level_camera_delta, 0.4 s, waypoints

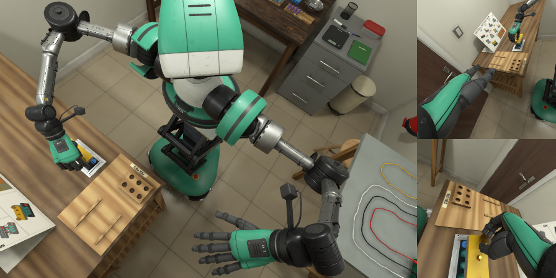R -371 842 251, 1 100 -1, 47 -1 -88, 20, tips 15 30 124, 21 66 126, 4 64 125, -12 59 122, -28 61 109. L 154 575 -1, 4 98 19, 97 -8 23, 49, tips 69 -87 87, 34 -146 93, 6 -157 98, -23 -147 95, -49 -123 82. Base. Camera 1798, 13 91 39, 99 -14 0

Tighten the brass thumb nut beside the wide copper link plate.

R499496500500430500508t500496500i500504500m500504500r500504500l500504500 L500500500500500500501t500499500m499500500r500499498l501499501 B500500500
